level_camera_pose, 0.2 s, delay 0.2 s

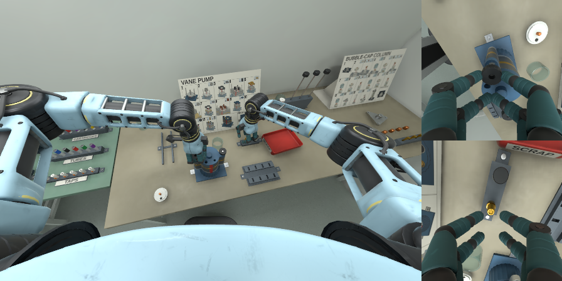R 172 593 402, 0 100 0, 45 0 -89, 22, tips 18 -19 131, 19 19 131, -19 19 131, -19 -20 131. L -43 495 249, 14 99 -3, 13 1 99, 23, tips 18 19 131, 19 -20 131, -19 -6 127, -19 6 127. Base. Head 0 57. Camera 1448, 0 84 54, 100 0 0
R543648351500600500545500411022t500500500i500500500m500500500r500500500 L489624312514599497513501599023t500500500i500500500m500500500r500500500 B500500500 E500500

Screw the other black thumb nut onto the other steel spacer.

L486624308503599485596501527008t500487496i500522491m500508496r500492496
